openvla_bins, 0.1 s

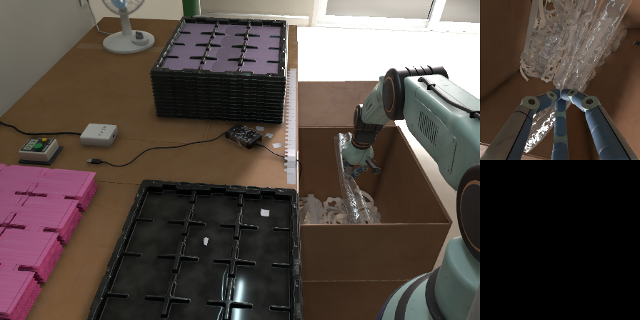R 364 47 1294, 1 65 76, -100 -6 6, 0, tips 0 -7 149, 7 5 148, -7 5 149. Camera 1428, 0 -77 -64

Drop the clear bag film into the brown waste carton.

128 128 128 128 128 128 2 128 119 133 136 133 133 120 132 133
